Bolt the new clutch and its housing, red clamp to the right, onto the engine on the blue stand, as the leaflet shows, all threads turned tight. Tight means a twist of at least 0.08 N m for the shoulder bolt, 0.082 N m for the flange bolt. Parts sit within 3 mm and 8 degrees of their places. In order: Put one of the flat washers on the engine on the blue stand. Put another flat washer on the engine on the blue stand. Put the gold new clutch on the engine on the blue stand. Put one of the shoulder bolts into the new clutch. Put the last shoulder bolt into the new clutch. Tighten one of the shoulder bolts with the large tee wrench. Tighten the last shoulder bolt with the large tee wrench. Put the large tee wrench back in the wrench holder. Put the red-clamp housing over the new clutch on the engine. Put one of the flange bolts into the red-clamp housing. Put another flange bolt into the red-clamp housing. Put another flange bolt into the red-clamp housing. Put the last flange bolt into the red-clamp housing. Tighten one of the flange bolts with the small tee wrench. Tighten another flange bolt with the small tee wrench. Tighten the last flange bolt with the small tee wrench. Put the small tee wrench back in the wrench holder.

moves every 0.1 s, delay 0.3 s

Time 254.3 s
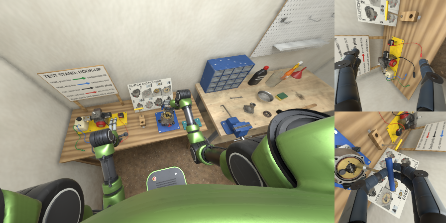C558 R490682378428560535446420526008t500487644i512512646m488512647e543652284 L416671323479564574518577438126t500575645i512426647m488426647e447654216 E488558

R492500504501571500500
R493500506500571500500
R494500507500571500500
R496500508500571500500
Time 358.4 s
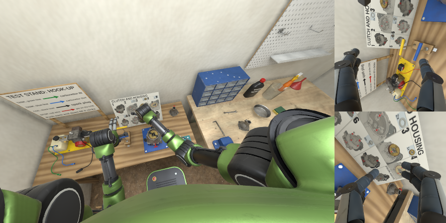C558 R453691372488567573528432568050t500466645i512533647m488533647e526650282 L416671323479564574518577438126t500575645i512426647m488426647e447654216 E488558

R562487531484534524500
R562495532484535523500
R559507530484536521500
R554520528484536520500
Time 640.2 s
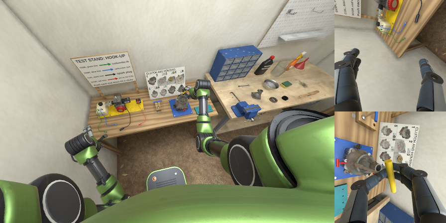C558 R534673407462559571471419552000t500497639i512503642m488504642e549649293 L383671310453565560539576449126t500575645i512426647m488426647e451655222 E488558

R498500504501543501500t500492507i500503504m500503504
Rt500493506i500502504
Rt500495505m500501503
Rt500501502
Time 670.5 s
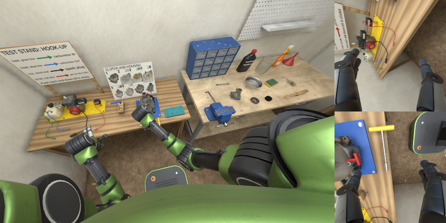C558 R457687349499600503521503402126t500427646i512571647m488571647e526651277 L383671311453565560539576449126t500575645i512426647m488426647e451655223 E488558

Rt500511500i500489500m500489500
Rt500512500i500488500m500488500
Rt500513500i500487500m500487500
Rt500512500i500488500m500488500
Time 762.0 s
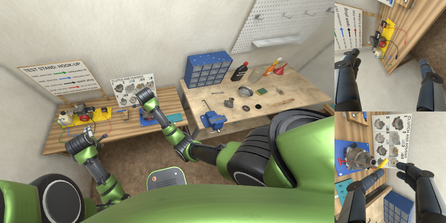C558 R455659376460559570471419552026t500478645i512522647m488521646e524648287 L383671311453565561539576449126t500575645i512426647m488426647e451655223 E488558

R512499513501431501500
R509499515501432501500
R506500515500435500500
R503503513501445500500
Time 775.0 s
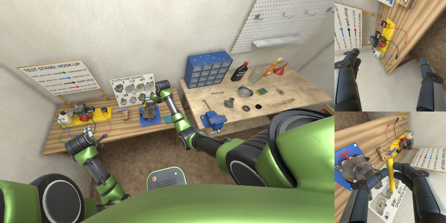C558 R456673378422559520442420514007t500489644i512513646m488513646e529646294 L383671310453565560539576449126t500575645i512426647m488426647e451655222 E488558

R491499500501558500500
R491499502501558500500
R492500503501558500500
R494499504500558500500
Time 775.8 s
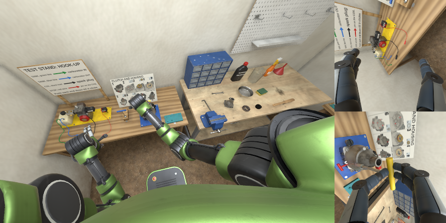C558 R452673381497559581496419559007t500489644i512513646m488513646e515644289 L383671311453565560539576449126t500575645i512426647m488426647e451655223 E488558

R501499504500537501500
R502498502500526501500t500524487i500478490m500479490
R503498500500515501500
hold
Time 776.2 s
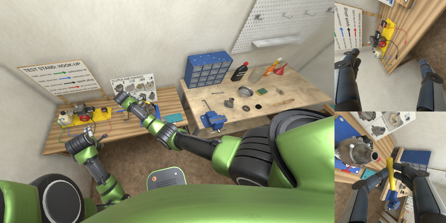C558 R452673383550558565534418547007t500489644i512513646m488513646e496625301 L383671310453565560539576449126t500575645i512426647m488426647e452655222 E488558

hold
hold
hold
hold
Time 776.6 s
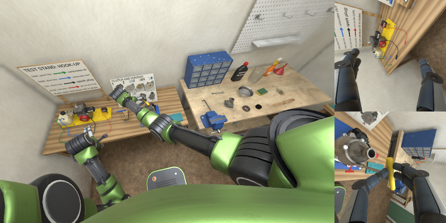C558 R452673383560558555542419540007t500489644i512513646m488513646e493620304 L384671310453565560539576449126t500575645i512426647m488426647e452655222 E488558

Rt500513494i500489496m500489496
Rt500499500i500499500m500499500
Rt500499500i500501500m500501500
Rt500498500i500503500m500503500
Rt500497500i500504500m500504500
Rt500493500i500506500m500506500
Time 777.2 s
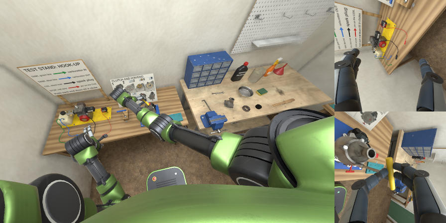C558 R452673383560558555543419540010t500487645i512513646m488514646e493620304 L383671310453565560539576449126t500575645i512426647m488426647e452655222 E488558

Rt500493500
hold
Ri500502500
hold
R500498498
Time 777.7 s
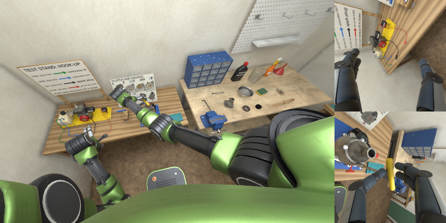C558 R452673383560558555543419540022t500480645i512519646m488519646e493620304 L383671310453565560539576449126t500575645i512426647m488426647e451655222 E488558

R497496496
R494492493
R493488491500499500500
R494481492500497500500
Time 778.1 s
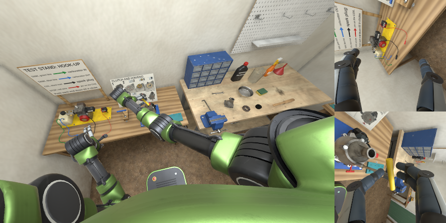C558 R452673383560558555543419540026t500478645i512521646m488521646e493620304 L383671310453565560539576449126t500575645i512426647m488426647e451655222 E488558

R497474494500495500500
R501470495500490500500
R504472494500483500500
R507480492500471500500
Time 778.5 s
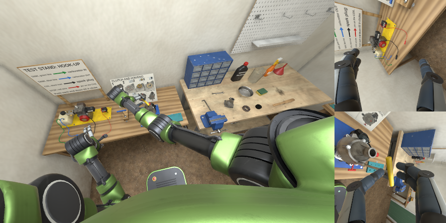C558 R450669381559558555542419540026t500478645i512521646m488521646e492620303 L383671310453565560539576449126t500575645i512426647m488426647e452655222 E488558

R509489490500459500500
R512496489500449500500
R515499489500441500500
R518499491501437500500
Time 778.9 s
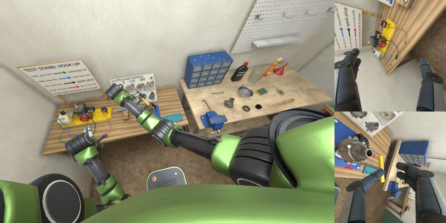C558 R450660380548559565535419548026t500478645i512521646m488521646e497627299 L384671310453565560539576449126t500575645i512426647m488426647e452655222 E488558

R519499493501434500500
R519499496501434500500
R519499500501433500500
R518499503501433500500
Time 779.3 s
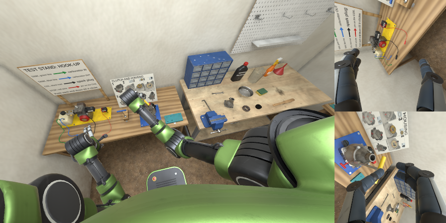C558 R452659377498559581499419559026t500478645i512521646m488521646e514643289 L383671311453565561539576449126t500575645i512426647m488426647e451655223 E488558

R517499506501433500500
R515499509500433500500
R513499512500433500500
R510499514500433501500
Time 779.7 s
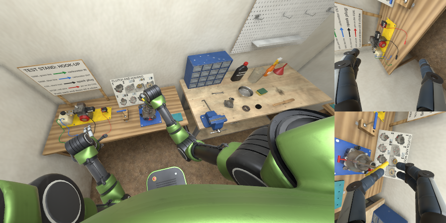C558 R457659377442559556458419541026t500478645i512521646m488521646e527648289 L383671311453565560539576449126t500575645i512426647m488426647e451655223 E488558

R508499515500434501500
R505501514501440500500
R503505511501450500500
R501511506501464500500
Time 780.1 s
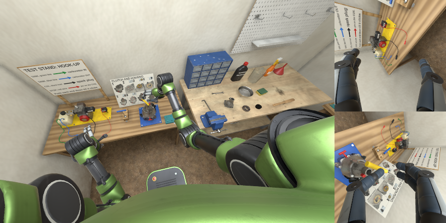C558 R460660379419558499442419500026t500478645i512521646m488521646e528640305 L383671311453565560539576449126t500575645i512426647m488426647e451655222 E488558

R501517502501478500500
R501521500501488499500
R500522498501494499500
R498520497501496500500
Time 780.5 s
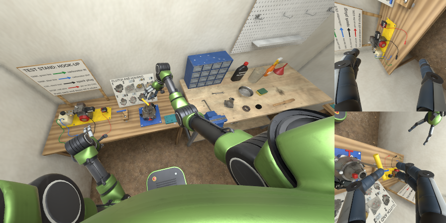C558 R461661382434558452454418466026t500478645i512521646m488521646e523623323 L383671310453565560539576449126t500575645i512426647m488426647e451655222 E488558

R496517494
R494512493
R494508493
R496505494
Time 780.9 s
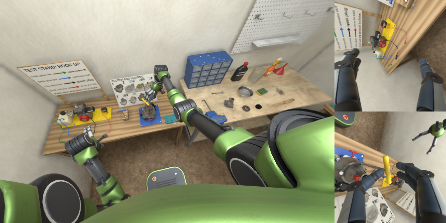C558 R461669383441558444458419460026t500478645i512521646m488521646e520619327 L383671310453565560539576449126t500575645i512426647m488426647e451655222 E488558

hold
hold
hold
hold
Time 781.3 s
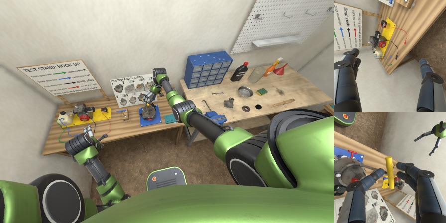C558 R459672381441558444458419459026t500478645i512521646m488521646e520619325 L383671310453565560539576449126t500575645i512426647m488426647e451655222 E488558

R501500499500500499500
R501500498t500503500i500496500m500497500
Rt500504500i500495500m500496500
Rm500496500
Rt500504500i500495500m500496500
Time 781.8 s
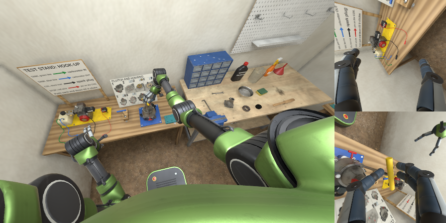C558 R459673381441558444458419459026t500478645i512521646m488521646e520620325 L383671310453565560539576449126t500575645i512426647m488426647e451655222 E488558

Rt500504500i500495500m500496500
Ri500495500m500496500
Rt500504500i500495500m500496500
Rt500499500i500500499m500496500
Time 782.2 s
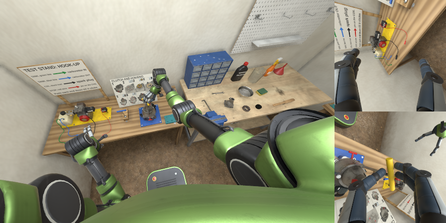C558 R459673380442559444457419459017t500482645i512516647m488517646e519620325 L383671310453565560539576449126t500575645i512426647m488426647e451655222 E488558

Rt500501500i500498499m500499500
Rt500510496i500491496m500493497
Rt500521490i500483493m500485493
Rt500527485i500478490m500480490
R501499499500501500500
R501498497500508500500t500525486
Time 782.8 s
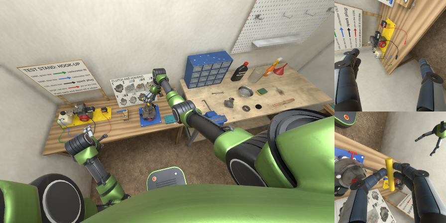C558 R459673380441559444457419459010t500486645i512512646m488512646e519620325 L383671310453565560539576449126t500575645i512426647m488426647e451655222 E488558

R501499496500517500500
R501499494500526500500
R500499493500533500500t500524487
R499499492500538500500
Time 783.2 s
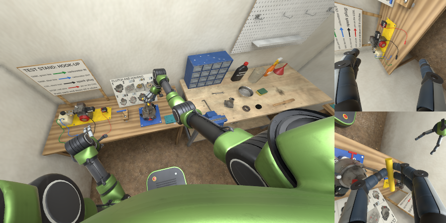C558 R459673380439559447455419462008t500487644i512511646m488512646e520621324 L383671310453565560539576449126t500575645i512426647m488426647e451655222 E488558

R498499492500542500500
R497499492500544500500
R496499493500545500500
R495499493500545500500
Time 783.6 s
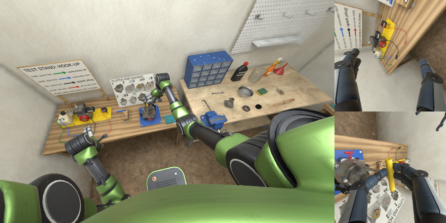C558 R458673379422559479443419485008t500487644i512511646m488512646e526637309 L383671310453565560539576449126t500575645i512426647m488426647e451655222 E488558

R495499494500545500500
R494499495500545500500
R494499497501545500500
R494499498501546500500
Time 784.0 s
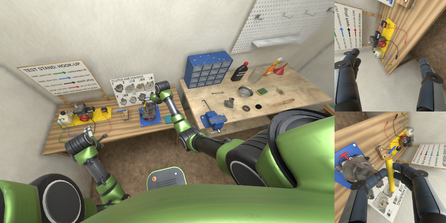C558 R456673378421560516442420512008t500487644i512511646m488512646e529644298 L383671310453565560539576449126t500575645i512426647m488426647e451655222 E488558

R494499499501546500500
R494499499500546500500
R494499500500544500500
R495499500500537500500
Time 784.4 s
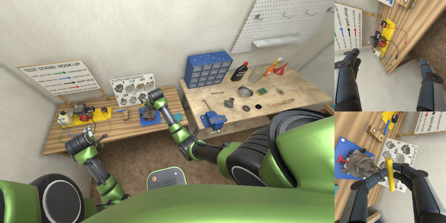C558 R454673379445559558458420542008t500487644i512511646m488512646e528649287 L383671310453565560539576449126t500575645i512426647m488426647e451655222 E488558

R496499500501528500500
R499499499500517500500
R500499499
hold
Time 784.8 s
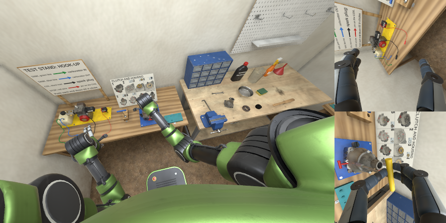C558 R453673379473559576479420555008t500487644i512511646m488512646e523647286 L383671311453565560539576449126t500575645i512426647m488426647e451655222 E488558

hold
hold
Rt500513494i500489496m500490496
Rt500501500i500499500m500499500
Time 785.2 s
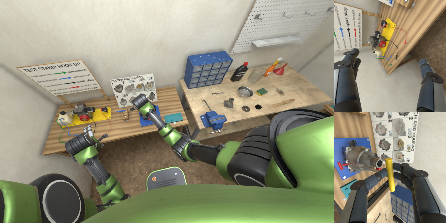C558 R452673379481559578485420557008t500487644i512511646m488512646e520646287 L383671310453565560539576449126t500575645i512426647m488426647e451655222 E488558

Rt500499500i500501500m500501500
Rt500498500i500503500m500503500
Rt500497500i500504500m500504500
Rt500494500i500507500m500506500
Rt500494500
Rt500496500m500504500
hold
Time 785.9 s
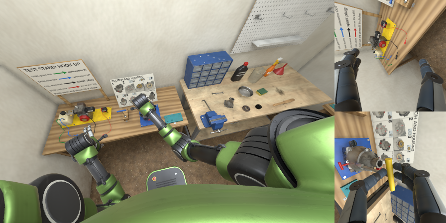C558 R452673380481559578485420558014t500484645i512514646m488515646e520646287 L383671310453565560539576449126t500575645i512426647m488426647e451655222 E488558

Ri500501500
Ri500501500
Rt500500501
hold
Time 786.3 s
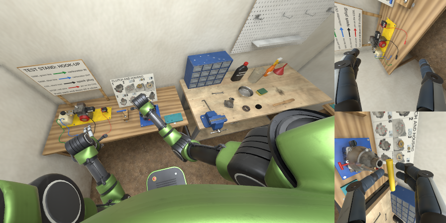C558 R452673380481560578485420558025t500478645i512520646m488520646e520646287 L383671311453565560539576449126t500575645i512426647m488426647e451655222 E488558

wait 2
R502498499501499501500
R503498499501497501500
R503498499
hold
R502499499
hold
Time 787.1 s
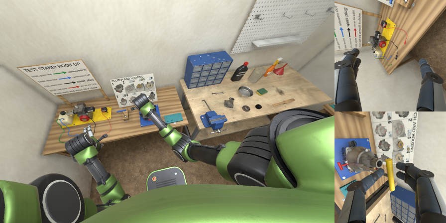C558 R453673380479559578484419557026t500478646i512521646m488520646e521646287 L383671310453565560539576449126t500575645i512426647m488426647e451655222 E488558

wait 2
Rt500505500i500496500m500497500
Ri500495500m500496500
Rt500506500
Rt500506500i500495500m500496500
Rt500506500i500495500m500496500
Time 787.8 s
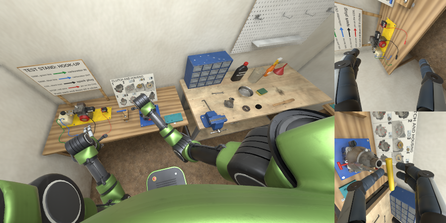C558 R453673380479559578484419556024t500479646i512520646m488520646e521647286 L383671311453565560539576449126t500575645i512426647m488426647e451655222 E488558

Rt500506500i500495500m500496500
Rt500501500i500499500m500496501
Rt500506497i500495498m500497499
Rt500516492i500487494m500489495
